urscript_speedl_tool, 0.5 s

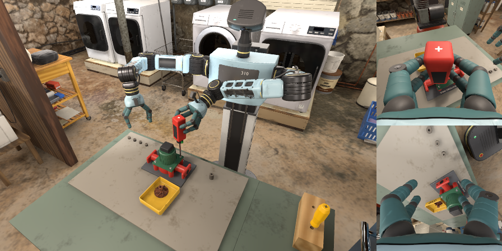R -239 575 803, 9 98 -19, 91 -1 42, 80, tips 19 -48 131, 19 48 131, -19 48 131, -19 -48 132. L -41 526 698, -71 44 -54, -60 1 80, 35, tips 20 25 130, 19 -26 131, -19 -26 131, -19 25 131. Base. Camera 766, -1 60 80, 100 2 0

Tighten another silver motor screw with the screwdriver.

speedl(in_tool([0.000, 0.000, 0.000, 0.00, 0.00, 0.00]), a=5) # right
rq_move(73) # right
set_thumb([0.000, 0.000, 0.000]) # right
set_index([0.000, 0.000, 0.000]) # right
set_middle([0.000, 0.000, 0.000]) # right
set_ring([0.000, 0.000, 0.000]) # right
speedl(in_tool([0.038, 0.004, -0.018, 0.05, 0.01, -0.04]), a=5) # left
rq_move(210) # left
set_thumb([0.000, 0.000, 0.000]) # left
set_index([0.000, 0.000, 0.000]) # left
set_middle([0.000, 0.000, 0.000]) # left
set_ring([0.000, 0.000, 0.000]) # left
set_base([0.000, 0.000, 0.000])
